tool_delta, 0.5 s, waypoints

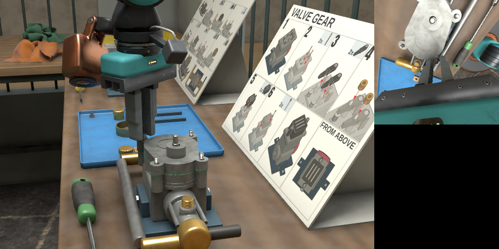R -68 255 673, 0 100 1, -62 0 -79, 17. Camera 373, 0 35 94, 100 0 0

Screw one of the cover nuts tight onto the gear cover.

R500499500500501442483
